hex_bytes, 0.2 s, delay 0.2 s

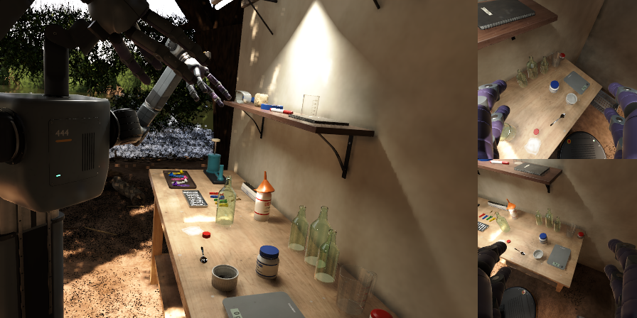R -138 -16 689, 62 61 49, 66 -7 -75, 151, tips 22 -87 176, 22 87 176, -22 87 176, -22 -87 176. L -94 54 1289, 62 65 -43, -47 -13 -87, 151, tips 22 88 176, 22 -88 176, -22 -88 176, -22 88 176. Camera 1537, 2 22 98, 99 -11 0

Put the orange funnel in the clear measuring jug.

7807F486380080080000080080080080080080080080080080080080077A7E9874800800800000800800800800800800800800800800800800
